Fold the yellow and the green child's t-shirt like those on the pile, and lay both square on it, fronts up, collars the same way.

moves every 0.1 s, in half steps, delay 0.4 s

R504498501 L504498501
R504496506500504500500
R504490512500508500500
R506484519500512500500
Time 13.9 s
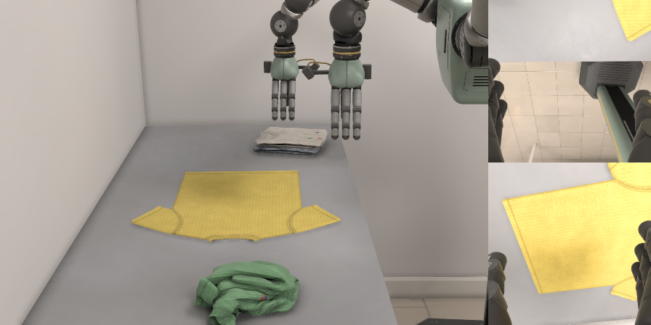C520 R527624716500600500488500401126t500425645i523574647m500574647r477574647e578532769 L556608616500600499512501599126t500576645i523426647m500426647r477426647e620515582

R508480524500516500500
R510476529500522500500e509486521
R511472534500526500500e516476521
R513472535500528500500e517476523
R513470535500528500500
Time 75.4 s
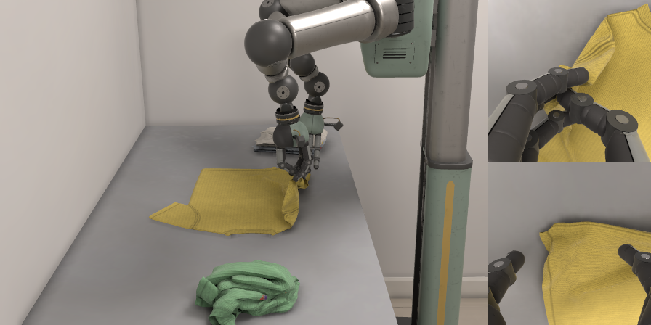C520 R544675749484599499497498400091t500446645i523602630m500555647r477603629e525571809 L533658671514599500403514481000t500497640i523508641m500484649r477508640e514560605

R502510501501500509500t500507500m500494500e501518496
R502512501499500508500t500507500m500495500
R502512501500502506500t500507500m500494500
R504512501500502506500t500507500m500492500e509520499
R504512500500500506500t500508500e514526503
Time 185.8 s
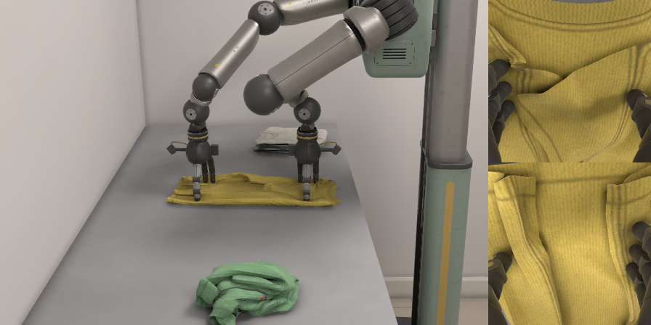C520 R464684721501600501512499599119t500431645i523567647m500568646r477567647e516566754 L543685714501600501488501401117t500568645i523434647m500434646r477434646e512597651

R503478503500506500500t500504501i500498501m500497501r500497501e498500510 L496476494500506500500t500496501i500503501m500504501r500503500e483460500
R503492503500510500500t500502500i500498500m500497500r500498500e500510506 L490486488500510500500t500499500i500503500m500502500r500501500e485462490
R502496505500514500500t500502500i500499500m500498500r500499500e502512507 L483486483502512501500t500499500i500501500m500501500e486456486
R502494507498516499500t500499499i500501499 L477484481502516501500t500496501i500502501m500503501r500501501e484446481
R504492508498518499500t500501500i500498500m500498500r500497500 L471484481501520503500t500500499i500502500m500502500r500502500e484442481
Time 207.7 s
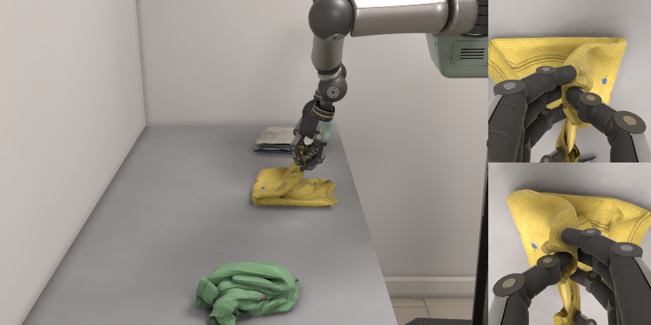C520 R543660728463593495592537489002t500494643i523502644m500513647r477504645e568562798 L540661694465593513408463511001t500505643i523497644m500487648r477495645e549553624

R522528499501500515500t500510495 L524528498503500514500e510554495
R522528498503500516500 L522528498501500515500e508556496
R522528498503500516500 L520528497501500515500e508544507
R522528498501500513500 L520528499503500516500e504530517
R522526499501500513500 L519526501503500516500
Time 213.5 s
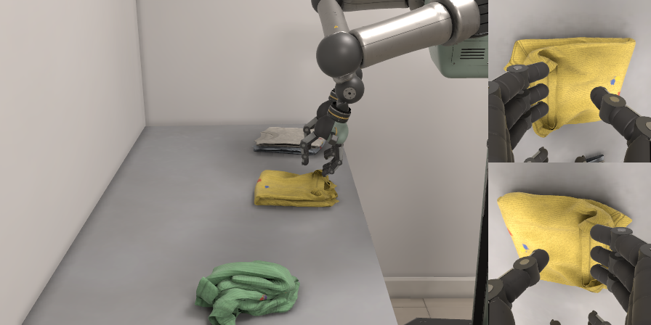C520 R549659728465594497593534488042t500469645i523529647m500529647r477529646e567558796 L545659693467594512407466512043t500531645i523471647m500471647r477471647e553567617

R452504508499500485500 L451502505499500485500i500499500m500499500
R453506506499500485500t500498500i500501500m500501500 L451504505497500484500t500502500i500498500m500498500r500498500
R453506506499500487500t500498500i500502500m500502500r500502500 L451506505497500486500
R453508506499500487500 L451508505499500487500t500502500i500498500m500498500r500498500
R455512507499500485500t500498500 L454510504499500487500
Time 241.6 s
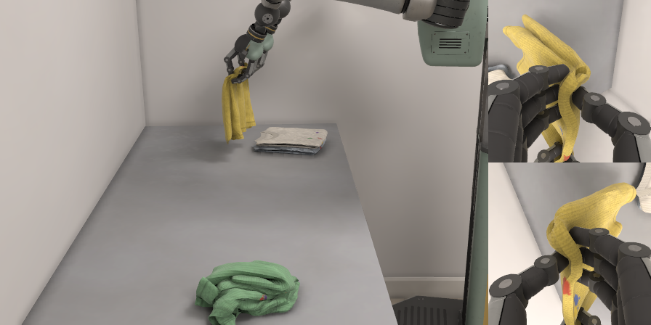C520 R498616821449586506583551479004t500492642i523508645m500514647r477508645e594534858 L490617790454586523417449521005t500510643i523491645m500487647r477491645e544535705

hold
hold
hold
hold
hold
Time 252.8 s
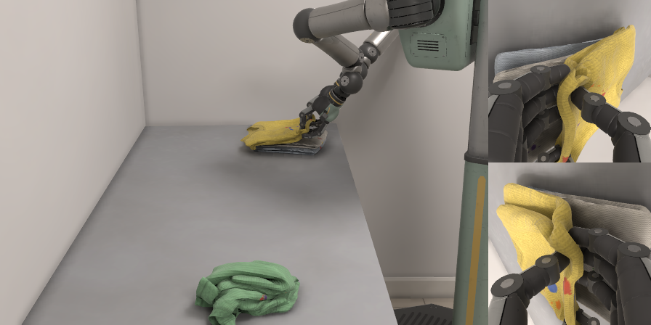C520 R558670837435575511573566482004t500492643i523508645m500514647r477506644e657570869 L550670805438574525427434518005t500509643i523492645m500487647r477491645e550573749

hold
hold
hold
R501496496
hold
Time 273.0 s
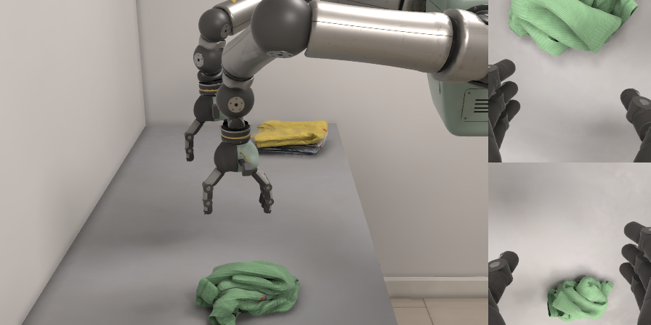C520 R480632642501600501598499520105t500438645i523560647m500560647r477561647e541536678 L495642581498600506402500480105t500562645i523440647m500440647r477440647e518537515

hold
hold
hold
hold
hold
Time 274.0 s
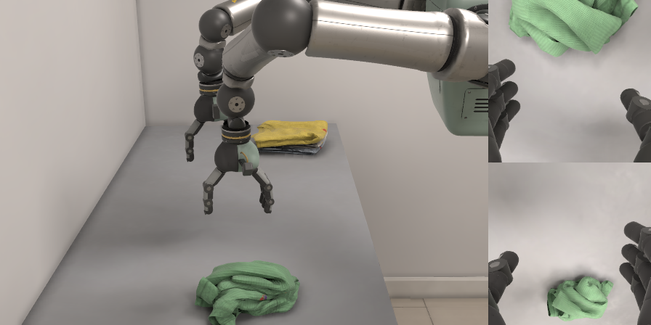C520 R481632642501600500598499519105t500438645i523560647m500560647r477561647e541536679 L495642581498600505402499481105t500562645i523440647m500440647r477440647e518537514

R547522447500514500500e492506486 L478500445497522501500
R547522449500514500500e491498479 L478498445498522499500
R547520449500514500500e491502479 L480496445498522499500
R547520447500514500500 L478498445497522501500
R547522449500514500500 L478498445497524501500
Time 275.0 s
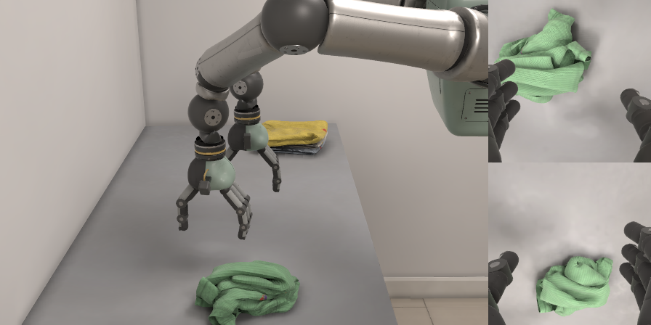C520 R503644615500600500600500495105t500438645i523560647m500560647r477561647e537541673 L482641554500600502402499522105t500562645i523440647m500440647r477440647e522533499

R540518455500512500500 L481498453497520501500e503508486
R535514464500510500500 L486498463497516501500e502510488
R526510476499506502500 L491498473497512501500e501512492
R513504488 L496498488
R506502496498502499500
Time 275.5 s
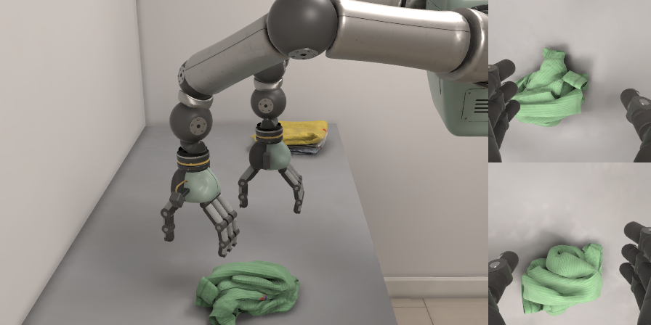C520 R514650601500600501598500482105t500438645i523560647m500560647r477561647e534547665 L476641539500600501409500541105t500562645i523440647m500440647r477440647e524534493

hold
R503498503
hold
hold
hold
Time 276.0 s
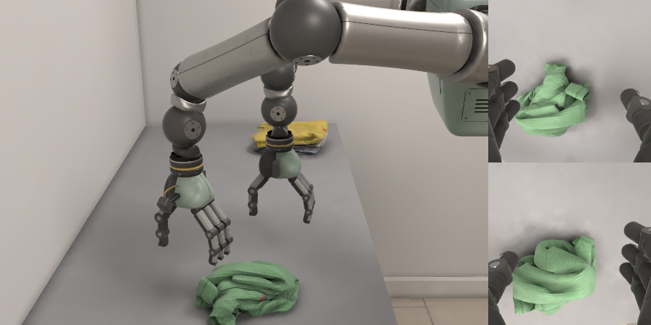C520 R518652597500600500598500478105t500438645i523560647m500560647r477561647e533549662 L474642535500600500411500546105t500562645i523440647m500440647r477440647e524536491

R502498505 L503498503
hold
hold
R502500501
hold
R504500500500502500500t500501500i500499500m500499500r500499500 L503498503500502500500t500499500m500501500
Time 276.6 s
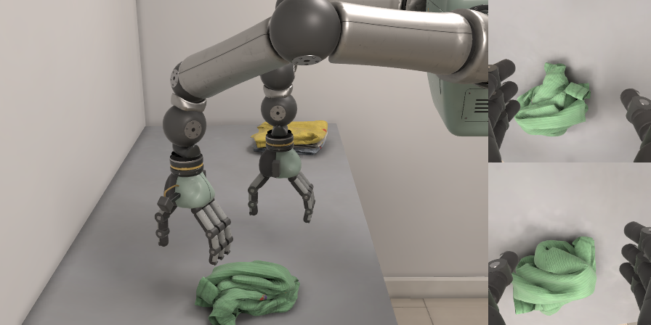C520 R518651598500600500598500478105t500438645i523560647m500560647r477561647e533549663 L474642535500600500411500546105t500562645i523440647m500440647r477440647e524535491

R505500498500506500500 L502500505502506501500
R505502498500510500500t500502500i500498500m500498500r500498500 L504502508502510501500t500498500i500502500m500502500r500502500
R506504496500514500500t500504500i500499500 L504504508502514501500t500495500m500501500r500501500
R507506494500520500500t500501500 L505506510503518503500t500499500i500501500
R509508493500524500500t500503500i500497500m500497500r500497500 L504508512505522504500t500498500i500503500m500503500r500503500
R510508491500524500500i500498500m500498500 L504510512503524503500t500497500i500505500m500505500r500504500
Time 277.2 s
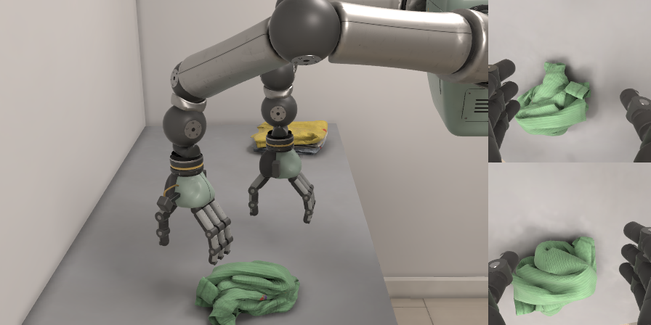C520 R518652597500600500597500475104t500438645i523560647m500560647r477560647e533550662 L474642536500600501413499549104t500562645i523440647m500440647r477440647e524536491

R510508491500526500500t500500499i500500499m500499500r500499500 L503510514503524503500r500504500
R508510490500528500500t500502500i500498500m500497500r500497500 L505510515505524504500t500497500i500505500m500505500r500504500
R508510490500528500500t500503500i500496500m500495500r500495500 L505510515505526504500i500504500m500504500r500504500e497522497
R510510491500528500500t500504500i500495500m500495500r500495500 L506512513506526502500t500497500i500505500m500505500r500504500e497524497
R508512490499528502500t500504500i500495500m500495500r500495500 L504512512506526502500t500497500r500504500e497516501
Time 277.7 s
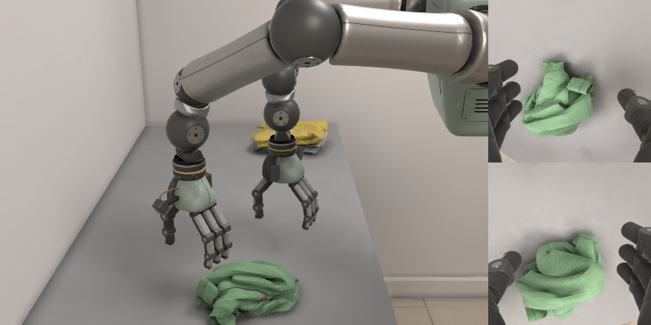C520 R520654595501600500590499456098t500442645i523557647m500557647r477557647e533554661 L475645539498600504424496565096t500558645i523444647m500444647r477444647e524537491

R508512490499528502500t500506500i500495500m500495500r500495500 L504512512503526503500t500496500i500505500m500505500r500504500
R508512490498528499500t500503500i500495500m500495500r500495500 L505510515503526503500t500496500r500504500
R507512492498528499500t500505500i500495500m500495500r500495500 L505510515505526504500t500496500i500505500m500505500r500505500
R507512492500528500500t500503500i500495500m500495500r500495500 L505512515505526504500t500496500r500505500
R505512491500528500500t500506500i500495500m500495500r500495500 L506512513505526504500t500494500i500505500m500505500r500505500
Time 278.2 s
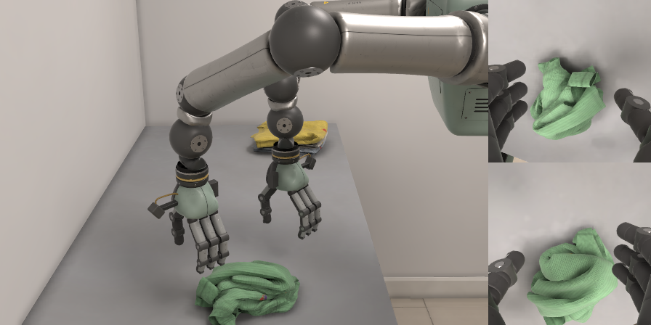C520 R521658592500600500575500434088t500445645i523552647m500551647r477551646e532558658 L475648542497600509442491581087t500555645i523451647m500450647r477449647e524540490

R505512491500528500500t500503500i500495500m500496500r500496500 L504512512505526504500t500496500r500505500
R507512492500528500500t500506500i500495500m500495500r500495500e499506487 L504512512505526504500t500494500i500505500m500505500r500505500
R505512491500526500500t500503500i500495500m500496500r500496500e497490484 L504512512503526503500t500497500m500504500r500505500e497522503
R503512493500526500500t500506500i500495500m500495500r500495500e497492486 L504514512503526503500t500494500i500505500m500505500r500505500e496528500
R505514493500528500500t500504500i500495500m500496500r500496500e500508494 L505514510506526502500t500496500r500504500
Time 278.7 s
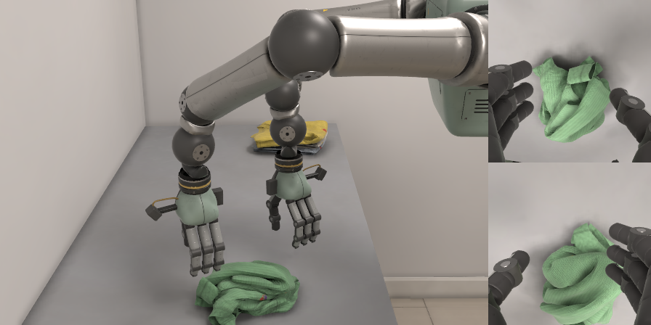C520 R522661589501600499554499416075t500451645i523545647m500544646r477544646e533563657 L476652546497599514465486592074t500549645i523457647m500457647r477456647e524542490

R505514491498528499500t500505500i500495500m500495500r500495500e501516496 L505512510506526502500t500493500i500505500m500505500r500505500
R505514493498528499500t500505500i500496500m500496500 L504512512505526504500t500495500r500504500
R503514493500528500500t500505500i500495500m500495500r500495500 L506514513503526503500t500495500i500505500m500505500r500505500
R503512493499528502500t500505500m500496500 L504514512503526503500t500495500i500504500m500504500r500504500
R503512493499526502500t500505500i500495500m500495500r500495500 L505514510505526504500t500495500i500505500m500505500r500505500
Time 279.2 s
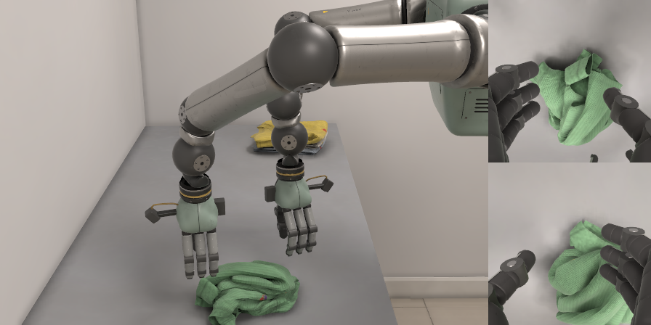C520 R523665586501600499530499405063t500457645i523538647m500538647r477538646e532564653 L476656549499598519489481598062t500543645i523463647m500463647r477463647e523546490

R502512494500526500500t500505500 L505514508505524504500t500495500e497522501
R502512494500524500500t500505500i500496500m500496500r500496500 L505512508503520503500t500495500i500504500m500504500r500504500e496524500
R502510494500520500500t500505500 L504510508503518503500t500495500
R501506496500516500500t500505500i500497500m500497500r500497500 L504506508504516501500t500494500i500503500m500503500r500503500
R503506499500512500500t500502500i500499500m500499500r500499500 L504504506502512501500t500495499m500503499r500503499
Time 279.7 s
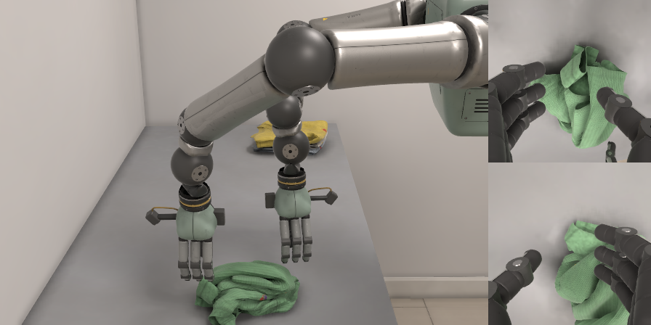C520 R523669584500600498505498400050t500463645i523531647m500531647r477531647e533569652 L477660552501597523514477596049t500536645i523469647m500469647r477469647e523549491

R504504501500508500500t500506499i500496500m500496500r500497500 L503502503500508500500t500498500m500501500r500501500
Rt500501500i500499500m500499500r500499500 Lt500499500
R502498501t500503500i500498500m500498500r500498500
Rt500501500i500501500m500501500r500501500
hold
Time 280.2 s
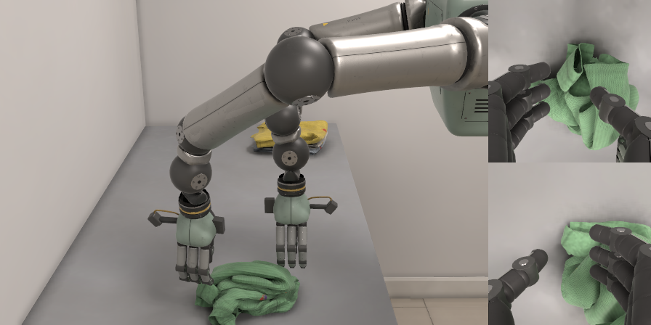C520 R523672583500600498488498401041t500469645i523528647m500528647r477528647e533571650 L478663553504597525529475592038t500529645i523473647m500474646r477473646e522551493

R501502503r500501500 L504502501
R502506501 L504508501
R504512501497500501500 L502514501
R504516500 L502520501
R504518500 L502522501
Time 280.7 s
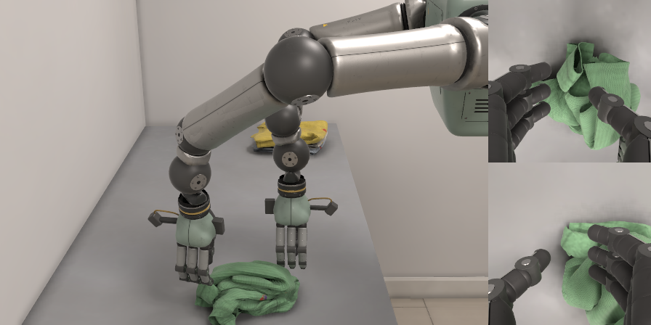C520 R523672582500600498487498401038t500471645i523527647m500527647r477527647e533572650 L478663553504597525529475592038t500528645i523473647m500473647r477473647e522551493

R503518499 L502522501
R503520499 L504524500
R503518499 L504524501
R504518500 L501522503
R504518500 L502522501
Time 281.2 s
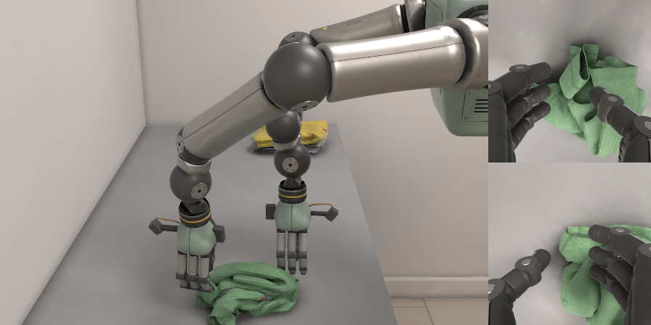C520 R523677582500600497487497401038t500471645i523527647m500527647r477527647e534575650 L478669553504597525529475592038t500528645i523473647m500473647r477473647e522554494

R504518500 L503520499
R503514499 L504516501
R504508500 L503510503
R504504501
Rr500501501
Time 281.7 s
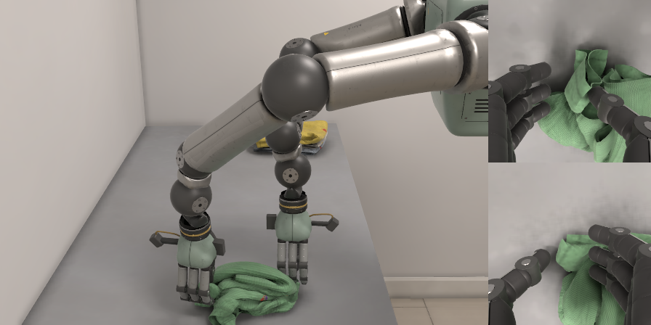C520 R524682581500600497487497401038t500471645i523527647m500527647r477527646e535578648 L478676553504597525529475592038t500528645i523473647m500473647r477473647e521559496

R504502501500500500500
Rr500502501
hold
hold
hold
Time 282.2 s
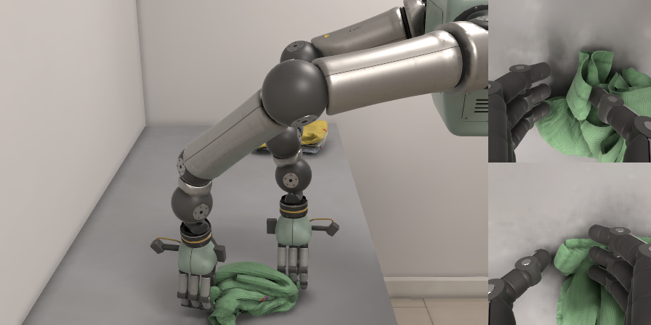C520 R524684581499600497487497401038t500471645i523527647m500527647r477526646e535579648 L478678553504597525529475592038t500528645i523473647m500473647r477473647e521560497

Rr500503502
L502498501
hold
Rr500504501
hold
hold
hold
R504500501r500504501
hold
Rr500504501
hold
R504502501
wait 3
R504502501497500507500 Lt500499500r500501500
R506504502497500514500r500504501 Lt500495499i500503500m500503500r500503500
R507504503496500518500 L503496503t500490498i500505499m500505499r500505499
R508502501495500519500 L504496506t500485495i500508498m500508498r500508498
R507504503497498518500r500503501 L504496506t500486496i500508498m500508498r500508498
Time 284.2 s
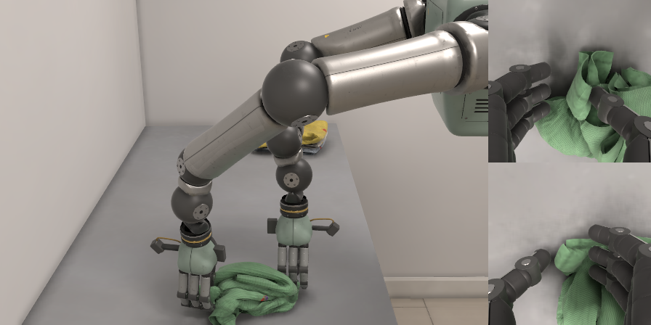C520 R524684581498600497487496401038t500471645i523527647m500527647r477527647e535579649 L478678553504597525529475592038t500528645i523473647m500473647r477473647e521560497

R506504502498498516500 L504498506t500489497i500507499m500507499r500507499
R504500501498500510500r500501501 L502498505t500493498i500506499m500506499r500506499
R502500501499500504500 L502496505t500494498i500505499m500505499r500505499
Rr500499500 L502496505t500495499i500505499m500505499r500505499
Rt500499501 L504498506m500504500
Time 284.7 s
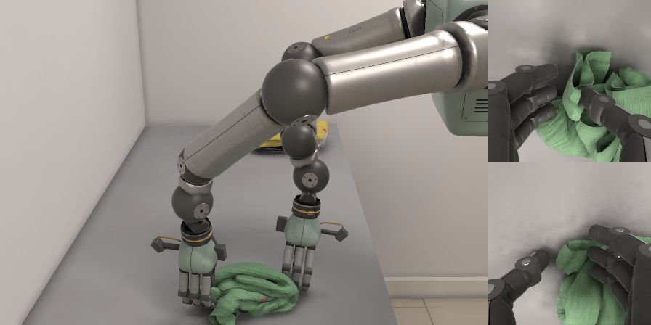C520 R525685581482598493489491401038t500472645i523527647m500527647r477529647e536580653 L478677554504597525529475592015t500514641i523482645m500481645r477482645e521560497

L504498506t500497500i500503500m500503500r500503500
Rr500499500 Lt500497500i500503500m500503500r500503500
L502496505t500497500i500503500m500503500r500503500
Rt500499500r500499499 L502496505t500496499i500503500m500504499r500503500
L504496506t500496499m500505499r500503500
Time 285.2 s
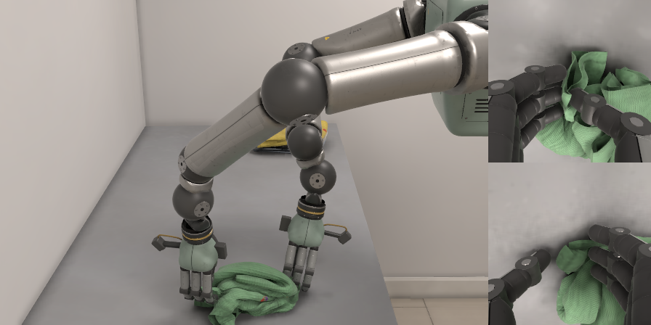C520 R525684581478597492489490401038t500472645i523527647m500527647r477529647e536580653 L479677555504597525529475592001t500507640i523489644m500488644r477488644e521560497

Rr500499499 Lt500495499i500502500r500503500
L502498505i500502500m500506499
L502498505t500494498i500502500r500502500
Li500503500m500508498r500502500
L503496503r500502500
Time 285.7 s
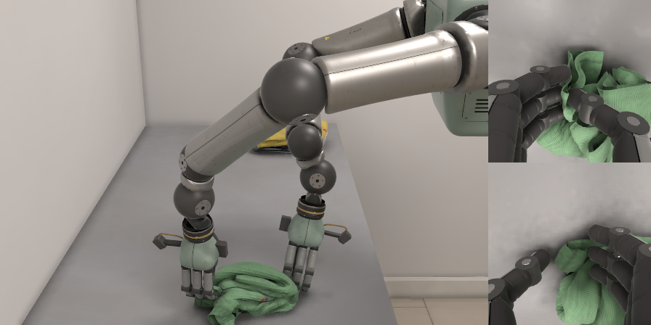C520 R525684581479597493490490401038t500471645i523527647m500527647r477528647e536580653 L479677556504597525529475592000t500506641i523492644m500488645r477492644e521560498

Lt500494497m500509497r500502499
Lt500493497i500502499r500502499
Li500501500
Rr500499501 Li500501500
Lm500510497r500501500
